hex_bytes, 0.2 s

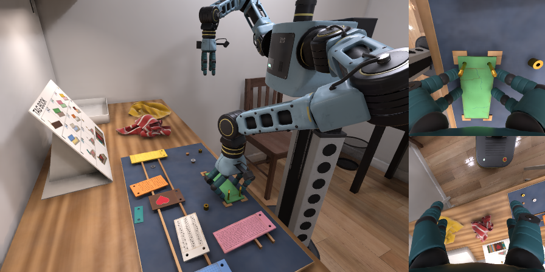R 20 146 1015, 0 100 0, 8 0 -100, 112, tips 19 -66 131, 19 66 131, -19 66 131, -19 -66 131. L 83 425 506, 0 100 1, -91 0 -41, 49, tips 19 33 116, 19 -32 116, -19 -32 116, -19 32 116. Base. Camera 440, 1 43 90, 100 -2 0

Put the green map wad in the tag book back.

8008008008008008000008008008008008008008008008008008008007FE7FD7028008008008FB800800800800800800800800800800800800800800800
